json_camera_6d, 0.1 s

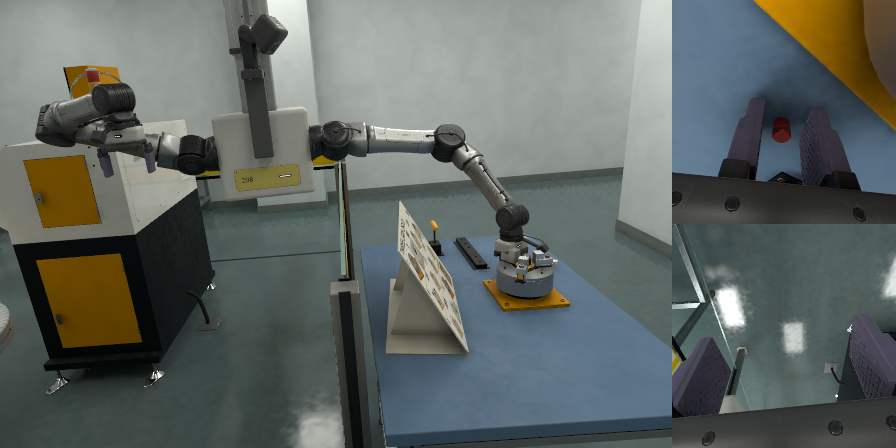R -522 -138 1137, 9 95 30, -99 11 -8, 94. L 552 143 1422, 8 95 30, -86 22 -45, 30. Base. Camera 628, -9 -95 -30
{"right": {"position": [-0.522, -0.138, 1.137], "rotation": [0.111, 0.290, -0.951, -0.990, 0.115, -0.080], "gripper": 0.094}, "left": {"position": [0.552, 0.143, 1.422], "rotation": [0.495, 0.223, -0.840, -0.865, 0.219, -0.452], "gripper": 0.030}, "base": [0.000, 0.000, 0.000]}

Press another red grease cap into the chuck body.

{"right": {"position": [-0.522, -0.138, 1.138], "rotation": [0.111, 0.290, -0.951, -0.990, 0.115, -0.080], "gripper": 0.094}, "left": {"position": [0.554, 0.147, 1.423], "rotation": [0.495, 0.221, -0.840, -0.865, 0.222, -0.451], "gripper": 0.030}, "base": [0.000, 0.000, 0.000]}
